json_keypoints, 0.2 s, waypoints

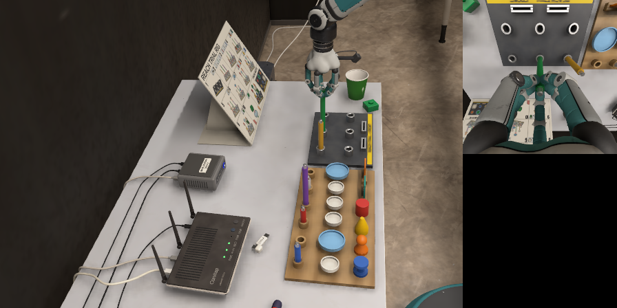R 570 -301 188, 0 0 -100, 81 59 0, 12, tips 0 -13 146, 13 -4 146, 8 11 146, -8 11 146, -13 -4 146. Base. Camera 464 1168 1087, 22 -76 -61, -97 -20 -10
{"arm": {"points": [569.6, -301.5, 307.8, 557.2, -310.8, 187.8, 582.8, -292.1, 187.9], "thumb": [0.0, -13.2, 145.9], "index": [12.9, -4.1, 146.3], "middle": [8.3, 11.4, 146.1], "ring": [-8.4, 11.4, 146.3], "little": [-13.0, -4.1, 146.4]}, "base": [0.0, 0.0, 0.000]}

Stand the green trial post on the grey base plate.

{"arm": {"points": [569.0, -301.3, 305.9, 556.2, -310.9, 185.9, 582.6, -291.7, 186.0], "thumb": [0.0, -14.0, 145.7], "index": [13.5, -4.0, 146.2], "middle": [8.1, 12.1, 146.0], "ring": [-8.2, 12.2, 146.1], "little": [-13.6, -3.9, 146.3]}, "base": [-0.1, 0.1, 0.000]}
